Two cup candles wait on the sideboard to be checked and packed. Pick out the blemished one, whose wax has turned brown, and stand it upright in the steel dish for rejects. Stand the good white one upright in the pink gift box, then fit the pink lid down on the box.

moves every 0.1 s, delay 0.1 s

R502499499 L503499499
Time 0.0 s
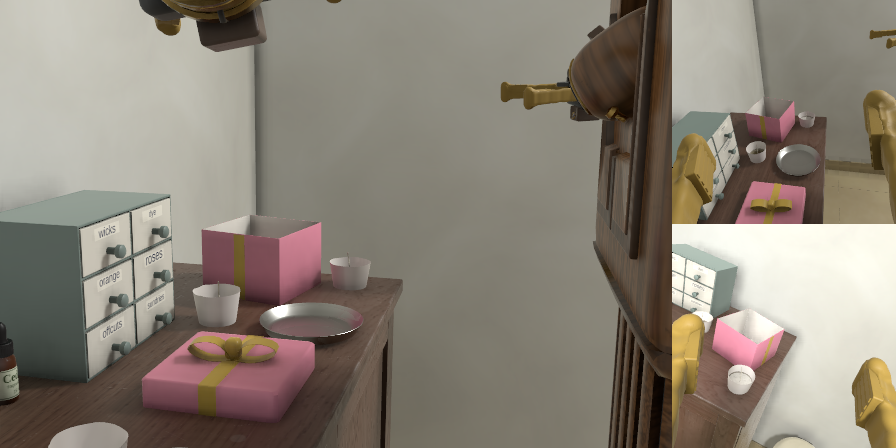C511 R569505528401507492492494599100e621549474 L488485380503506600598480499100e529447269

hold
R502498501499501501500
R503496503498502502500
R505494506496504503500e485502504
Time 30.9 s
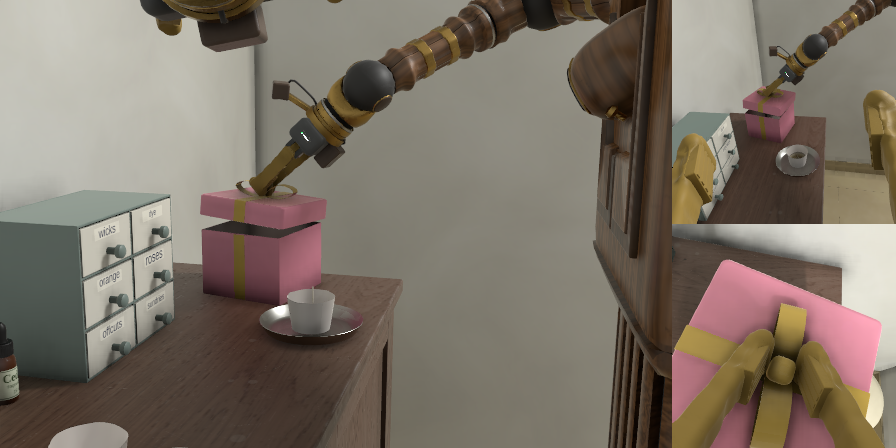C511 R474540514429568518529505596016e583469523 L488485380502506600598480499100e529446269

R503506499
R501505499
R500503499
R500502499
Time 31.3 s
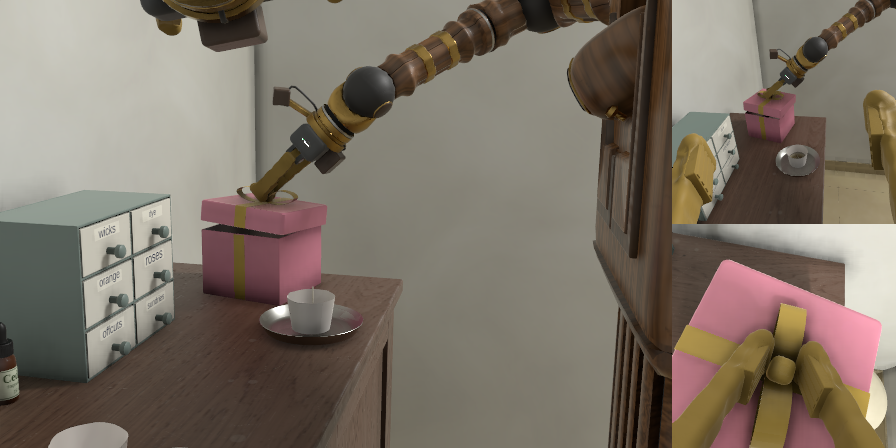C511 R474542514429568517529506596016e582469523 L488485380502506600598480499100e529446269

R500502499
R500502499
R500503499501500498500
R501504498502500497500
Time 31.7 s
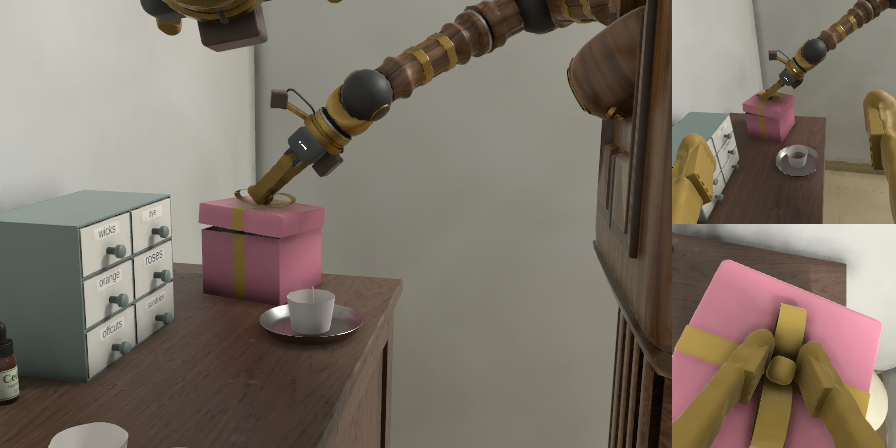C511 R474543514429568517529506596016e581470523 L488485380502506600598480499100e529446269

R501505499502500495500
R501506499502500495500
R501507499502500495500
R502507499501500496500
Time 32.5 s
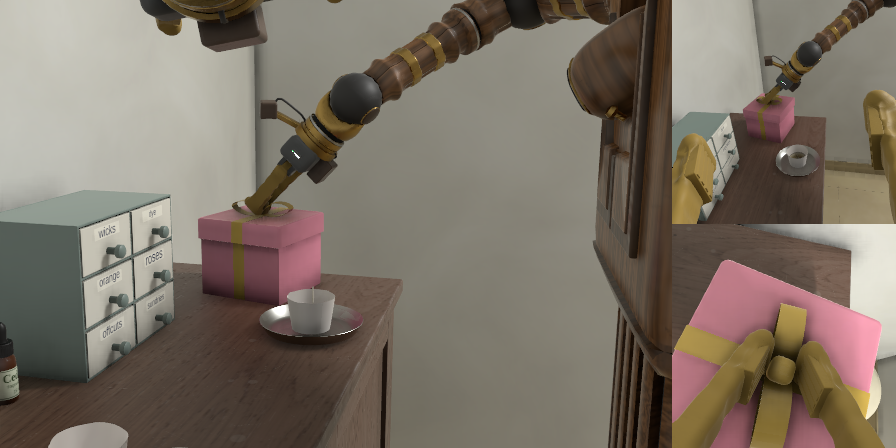C511 R473547514434573519529501596016e576469521 L488485380502506600598480499100e529446269

R503507499
R503507499
R503507499
R502506499
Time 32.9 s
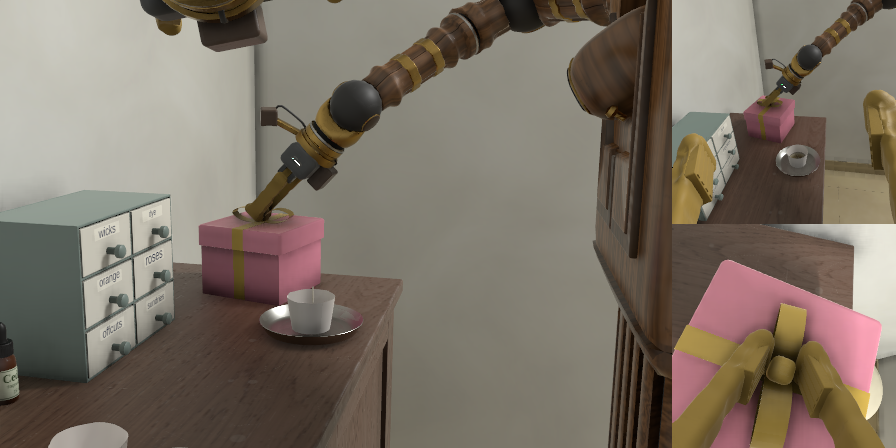C511 R473550514434573519529501596016e575470521 L488485380502506600598480499100e529446269

hold
hold
R503503500500500499500
R502499499500500500500 L502499500500500500500
hold
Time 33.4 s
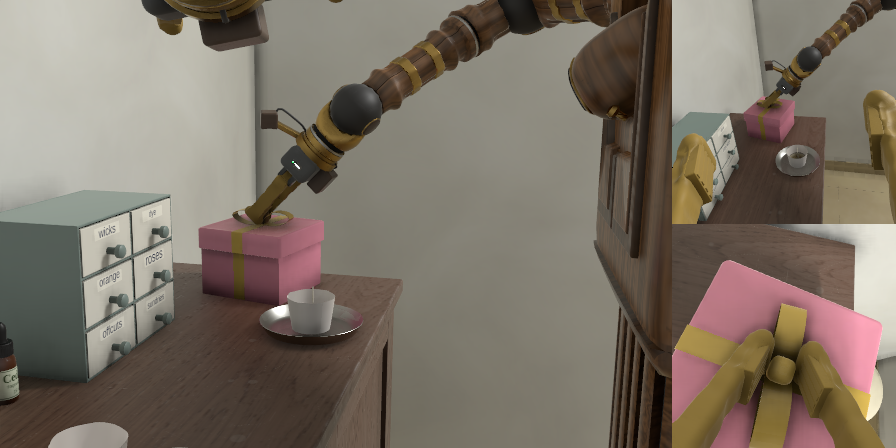C511 R473550514434573520529501596016e575470521 L488485380502506600598480499100e529446269

hold
hold
hold
hold
R503500500500500499540
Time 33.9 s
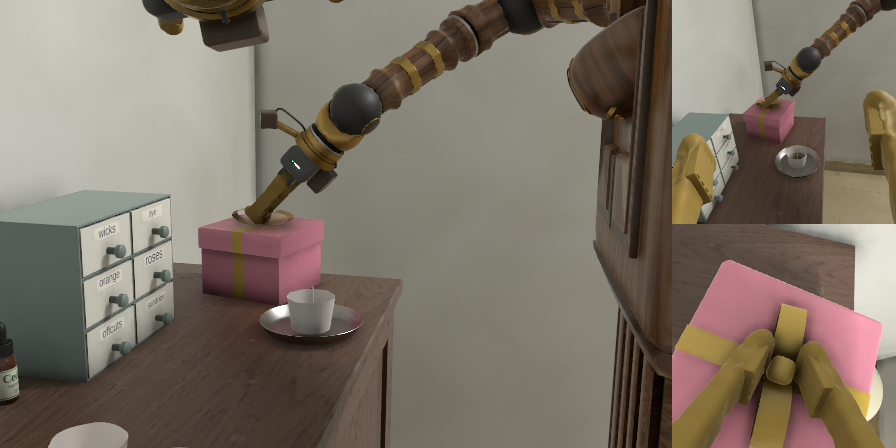C511 R473550514434573520529501596016e575470521 L488485380503506600598480499100e529446269

R503500500500500499540
R503500500500500499540
R503500500500500500527
hold
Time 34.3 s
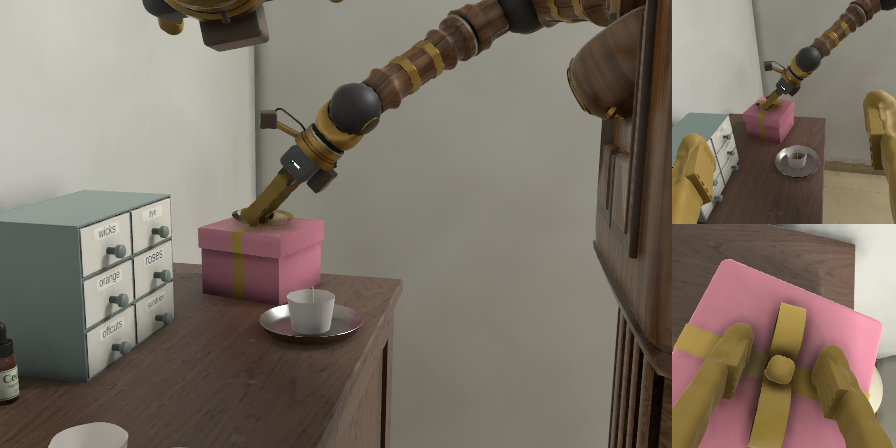C511 R473550514435573519529501596060e575470521 L488485380503506600598480499100e529446269

hold
R503498499
R504493499
R507485498
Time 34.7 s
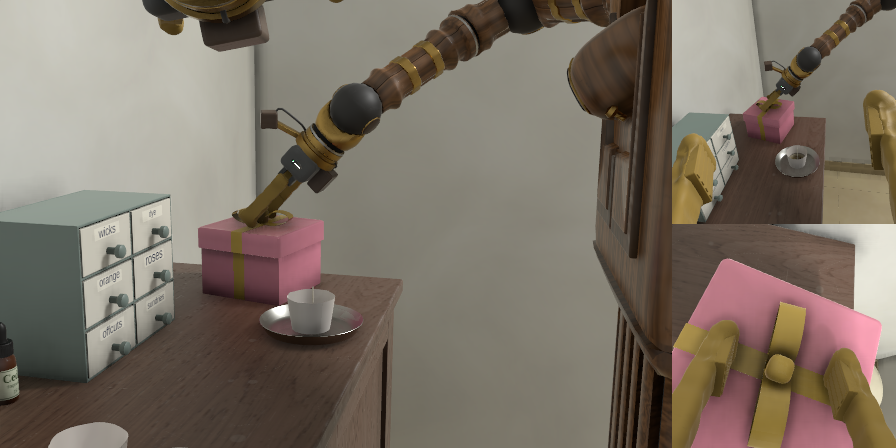C511 R473549514434573519529501596060e575470521 L488485380503506600598480499100e529446269

R513472497
R519460495
R525453493
R528452492
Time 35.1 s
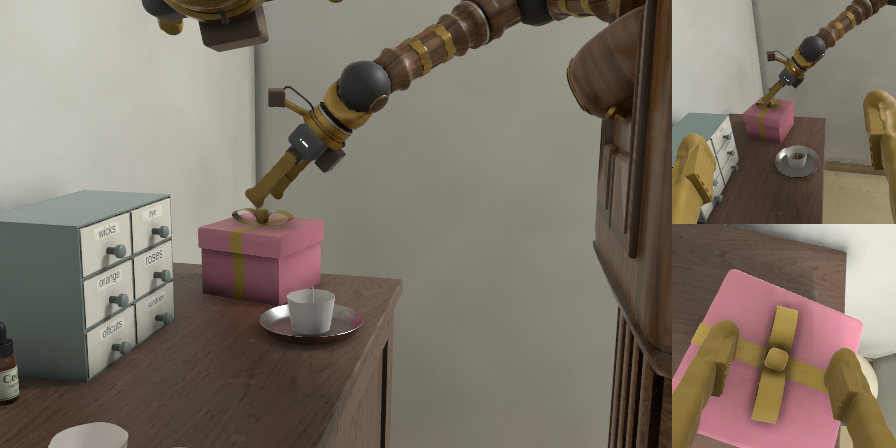C511 R476540513434573520529501596060e580467523 L488485380503506600598480498100e529446269

R527456492
R524464493
R518474495
R512482497
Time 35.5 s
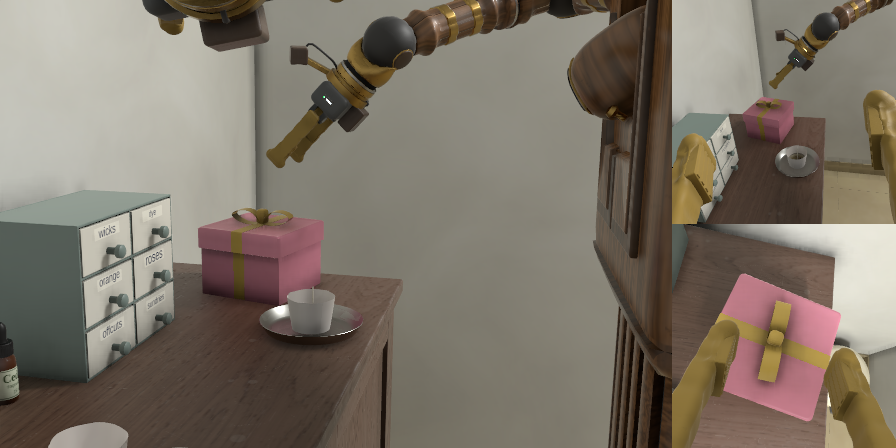C511 R485526510434573519529501596060e593464525 L488485380503506600598480498100e529446269

R508490499
hold
hold
hold
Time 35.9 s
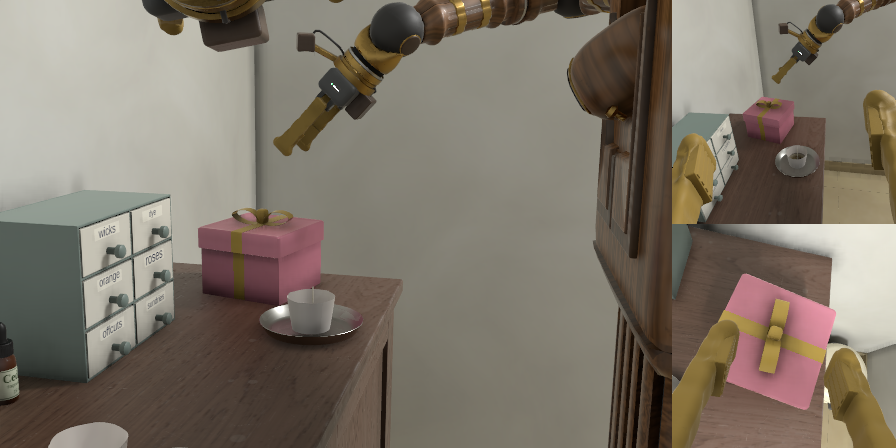C511 R486523510434573519529501596060e595464525 L488485380503506600598480499100e529446269

hold
hold
hold
hold
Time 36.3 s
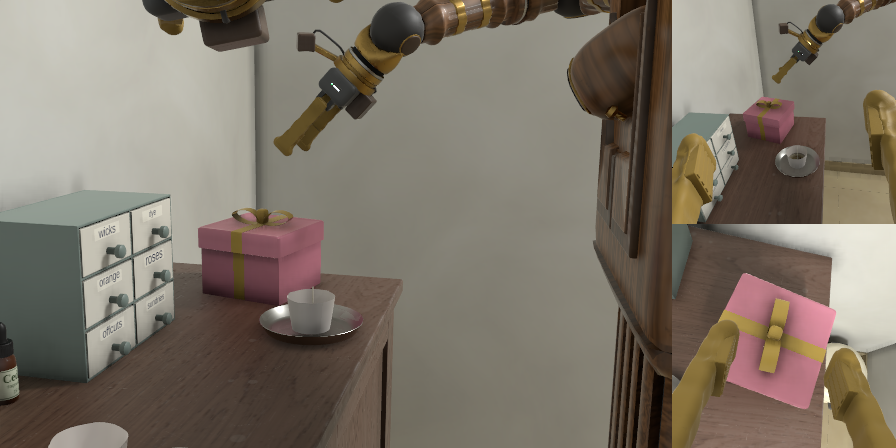C511 R486523510434573519529501596060e595464525 L488485380503506600598480499100e529446269

hold
hold
hold
hold
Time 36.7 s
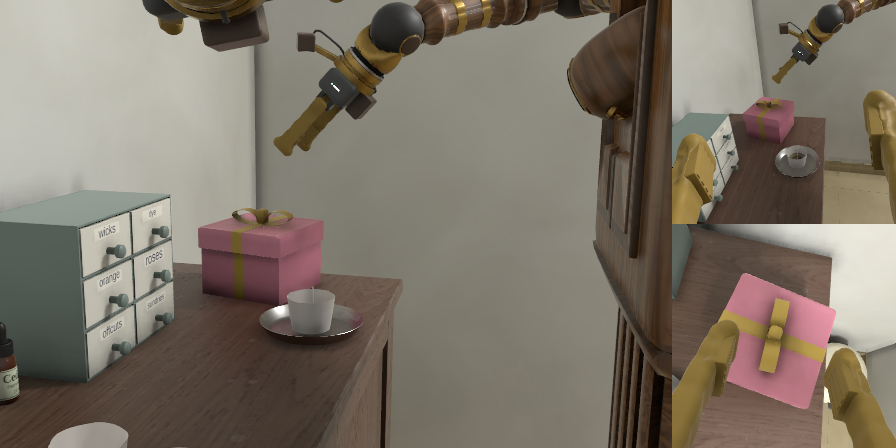C511 R486523510434573519529501596060e595464525 L488485380503506600598480499100e529446269

hold
hold
hold
hold
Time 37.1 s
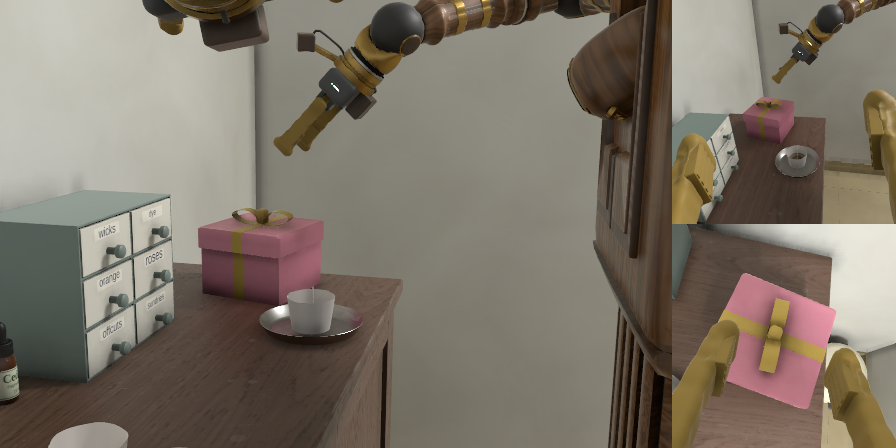C511 R486523510434573519529501596060e595464525 L488485380503506600598480499100e529446269

hold
hold
hold
hold
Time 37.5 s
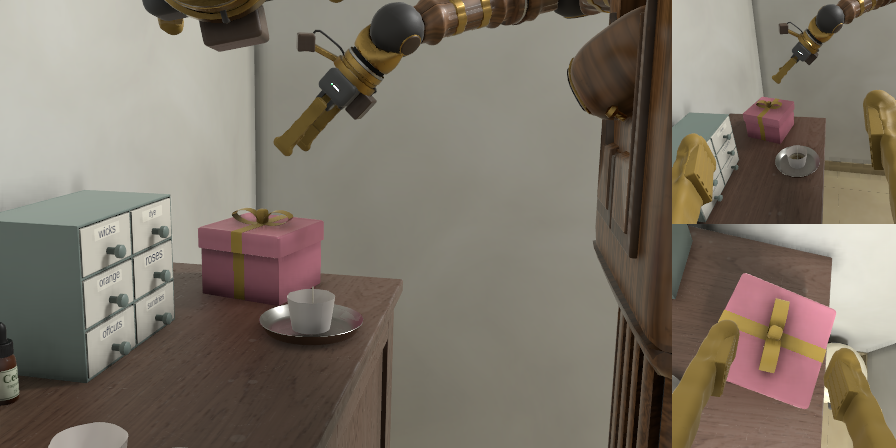C511 R486523510434573519529501596060e595464525 L488485380503506600598480499100e529446269

done
